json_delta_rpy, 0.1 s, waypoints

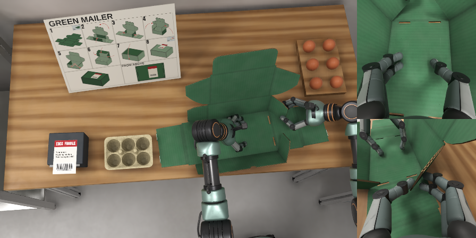R 647 -165 43, 29 76 -58, 94 -32 5, 10, tips 0 -11 140, 12 20 144, -12 13 142. L 615 -9 23, 5 -61 -79, -99 4 -9, 56, tips 0 37 146, 12 -36 147, -12 -36 147. Base. Camera 330 278 1322, 28 -6 -96, -20 -98 0

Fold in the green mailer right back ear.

{"right": {"position": {"x": -6.4, "y": 18.2, "z": 4.0}, "rotation": {"roll": 0.7, "pitch": -0.2, "yaw": 2.0}, "grip": 0.00, "thumb": {"thumb_x": 0.0, "thumb_y": -1.2, "thumb_z": 1.1}, "index": {"index_x": 0.0, "index_y": -7.9, "index_z": -1.5}, "middle": {"middle_x": 0.0, "middle_y": 0.3, "middle_z": 1.1}}, "left": {"position": {"x": -1.2, "y": 0.0, "z": -13.2}, "rotation": {"roll": 0.3, "pitch": -1.2, "yaw": 0.4}, "grip": 0.46, "thumb": {"thumb_x": 0.0, "thumb_y": 1.0, "thumb_z": 1.4}, "index": {"index_x": 0.0, "index_y": -0.3, "index_z": 0.0}, "middle": {"middle_x": 0.0, "middle_y": -0.2, "middle_z": 0.2}}, "base": {"forward": -0.2, "left": 0.0, "turn_left": 0.0}}
